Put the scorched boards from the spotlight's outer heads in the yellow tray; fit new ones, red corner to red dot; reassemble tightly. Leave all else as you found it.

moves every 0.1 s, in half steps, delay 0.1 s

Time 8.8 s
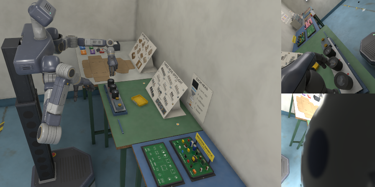C535 R430687503500600500542500591096t515488623i521606624m504606625r487607622l472604602e406696432 L453737653501600500485500599065t515493624i523413626m506413625r490460566l479461560e380680668

L497522500500572500500e579486482
L500530500500562500500e568494479
L500538500501550502500
L497538500501530502500
L497532500502512499500
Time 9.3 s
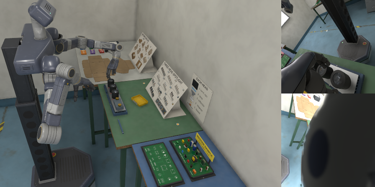C535 R430687503500600500542500591096t515488623i521606624m504606625r487607622l472604602e406696432 L453745653500600500542500591065t515493624i523413626m506413625r490460566l479461560e396680663

L497516500
hold
L497500500
L499500498
hold
hold
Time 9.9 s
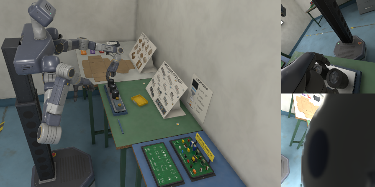C535 R430687503500600500542499591096t515488623i521606624m504606625r487607622l472604602e406696432 L453749653501600500544499590065t515493624i523413626m506413625r490460566l479461560e396681662

L496510498
L496524498498500501500
L496530498
L497530500
L497524500
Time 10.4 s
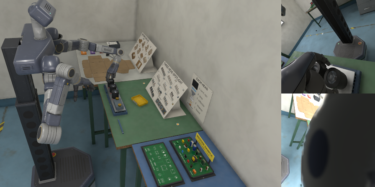C535 R430687503500600500542499591096t515488623i521606624m504606625r487607622l472604602e406696432 L453754653500600500544500590065t515493624i523413626m506413625r490460566l479461560e397684660

L497516500
L497508500
hold
hold
Lt500495500i500503500m500504500
Lt500487500i500511500m500512500
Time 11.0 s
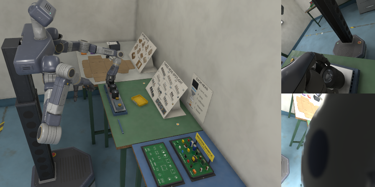C535 R430687503500600500542499591096t515488623i521606624m504606625r487607622l472604602e406696432 L452757653500600500544500590065t515493624i523413626m506413625r490460566l479461560e398685660

L499500498t500487500i500511500m500512500
Lt500496500i500510500m500505500
Lt501490499i500502500m500504499r500499499l500500499
Lt501477496i499507498m500510497r500500497l501500498
Lt502467492i499512497m500514496l501500497
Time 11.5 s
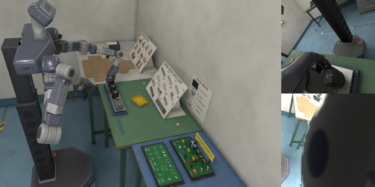C535 R430687503500600500542499591096t515488623i521606624m504606625r487607622l472604602e406696432 L453758653500600500544500590050t515486624i524421626m506421625r490460565l479461559e398685660

Li499513498r500500497
Lt502467492i499516498m500517496r500500497l501500497
Lr500500497
Lr500500497l500500498
L499498498500494500500m499517495r500500497l500500498
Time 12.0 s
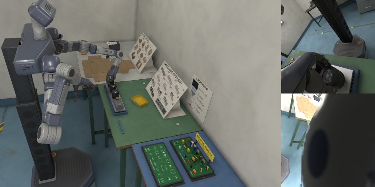C535 R430687503500600500542499591096t515488623i521606624m504606625r487607622l472604602e406696432 L453758653500600500544500590049t516485624i524422625m507421625r491460560l479461554e398685660

L497500500500456500500e463504516
L497500500500414500500i498515497r499499498l500499498
L499498498500394500500e393526525
L502498499502392499500t508467491l500499499
L500500500502392499500r500499499l500499499e385528506
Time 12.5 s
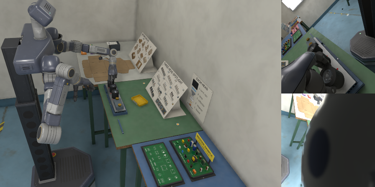C535 R429687503500600500542499591096t515488623i521606624m504606625r487607622l472604602e406696432 L452758653499600501472499596049t514485624i524422625m506421625r490460557l479460552e376690665

L500498500499392498500
L499498498499400498500e410512493
L497500500500410500500r500498499l500499500
L499500498500416500500e446508489
L499500498500420500500e457544468
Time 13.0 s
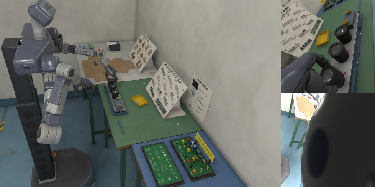C535 R430687503500600500542500591096t515488623i521606624m504606625r487607622l472604602e406696432 L452757652499600500407499536049t516485624i524421625m506421625r490457556l478458551e353694663

L499500498500420500500e470564455
L499500498500418500500
L499500498500416500500
L500498500500410500500
L500498500501400502500
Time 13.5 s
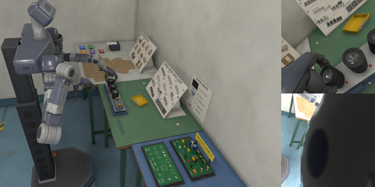C535 R430687503500600500542500591096t515488623i521606624m504606625r487607622l472604602e406696432 L453757652500600499409500458049t516485624i524422625m506421625r490457556l478458551e350712649

L498498501501394502500e569564439
L498498501501392502500
L498498501501406502500t501480497i499509499m500510498e583520474
L497498500501446502500t500496500i500502500m500502500
L496498501501480502500t500501500i500499500m500499500
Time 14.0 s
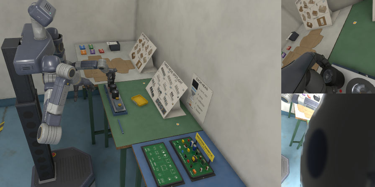C535 R430687503500600500542500591096t515488623i521606624m504606625r487607622l472604602e406696432 L453757653501600500470500405050t515486625i524421625m506421625r490457556l478458551e367723638

Lt501502500i500497500m500498500
L496500498500516503500t501502500i500496500m500496500
L497500500500560503500t500506500i500494500m500494500r500501501l500501501e451492513
L497500500498594501500t500507500i500494500m500493500r500503503l500500503e421478528
L497500500500606500500t500504500i500497500m500497500r500502506l500501504
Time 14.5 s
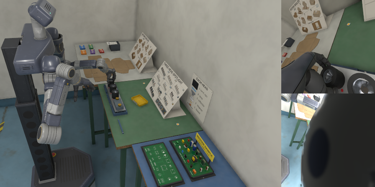C535 R430687503500600501542499591096t515488623i521606624m504606625r487607622l472604602e406696432 L453757652499600500437500423064t515493625i524414625m506414626r490459557l478459552e359720641

L496500498499606498500r500501504l501503504e434440559
L496502498497598500500r500500503l501502503
L496502501499592498500r500500502l501501504
L498500501499586498500r500500502
L497498503500580500500r500500502
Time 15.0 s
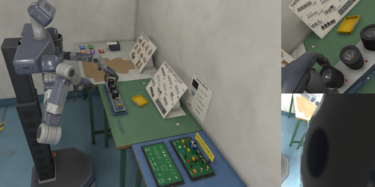C535 R430687503500600500542499591096t515488623i521606624m504606625r487607622l472604602e406696432 L452758652499600500400499503066t515494625i524413625m506413626r490460563l479461559e349701658

L498496501499580498500r500500502
L498498501497584500500r500500502
L500498500497590500500
L500498497499596498500
L500498497499602498500e597478512
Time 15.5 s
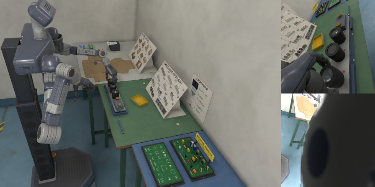C535 R430687503500600500542499591096t515488623i521606624m504606625r487607622l472604602e406696432 L452757653500600500435500576066t515494625i524413625m506413626r490460566l479461559e363695663

L499498498500606500500
L500498500500608500500t500498500i500502500m500503500
L499498498500608500500t500496500m501502500e618464484
L497498497500606500500t500488499i499506500m501504499r500500498l500499498
L497498500500572500500t501479498i499511499m500509498r500500497l500500497
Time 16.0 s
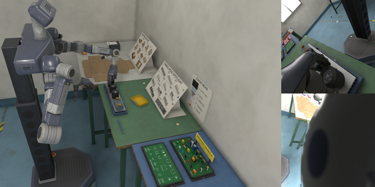C535 R430687503500600500542500591096t515488623i521606624m504606625r487607622l472604602e406696432 L453757653500600499531501595057t516489624i524416625m506417625r490460565l479461559e394687661

L497500500501532502500t499501500i500501500m500501500r500500501l500500501
L496500498503510500500t499498500i500501500m500500501
Lt500486499i500506500m500505500r500499500l500499500
L497500500t501473495i499513498m500512497r500500497l501500497
Lt501469493i499514498m500513497l501500497
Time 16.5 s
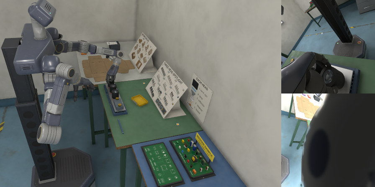C535 R430687503500600500542500591096t515488623i521606624m504606625r487607622l472604602e406696432 L452757653500600500544500590050t516486625i523421625m506421625r490460564l479461558e397686660

L499500498500496500500t501474495i499511499m500510498r500500497l501500498
L499500498500464500500t500479496i499509499m500508498r500500497l500500498e469506510
L497500497500420500500t500483497i499508499m500507498l500500498
L497500497500398500500t500486498i499506499m499506499r499500497l500500498e397528524
L499500498500394500500t501487498i499505499m499505499l500499498
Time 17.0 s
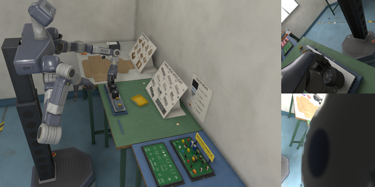C535 R430687503500600500542499591096t515488623i521606624m504606625r487607622l472604602e406696432 L452757653499600500496500600050t515486624i524421625m507421625r490460560l479461554e383689664

L499500498500392500500t501488499m500504500r500499497l500499498e386532505
L500500500502392499500l500499498
L498498501502398499500t501487499m500505499e404520490
L498500501500406500500t501486499i500507500m500506499r499499499l500499499
L499500498499412498500t501486498e440516482
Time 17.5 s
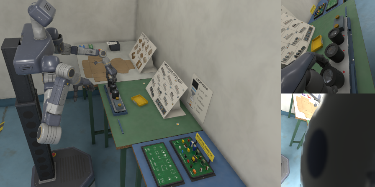C535 R430687503500600501542499591096t515488623i521606624m504606625r487607622l472604602e406696432 L452757652499600500415499552050t515485625i524420625m507420625r490459557l478459551e356696663

L499500498500416500500r500498499e454532474
L497500500500420500500t502488498i499507499
L498500501500420500500
L500500500500416500500
L498500501501410502500
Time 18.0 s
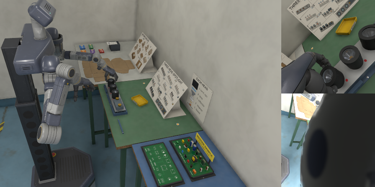C535 R430687503500600500542500591096t515488623i521606624m504606625r487607622l472604602e406696432 L453757652500600499403500476050t515486624i524421625m507420625r490457556l478459551e349708653

L498500501501402502500
L498498501501394502500
L497500503501392502500e585544451
L496500501501404502500t501491499i499504500m499504499
L496498501501442502500t500498500i500501500m500501500
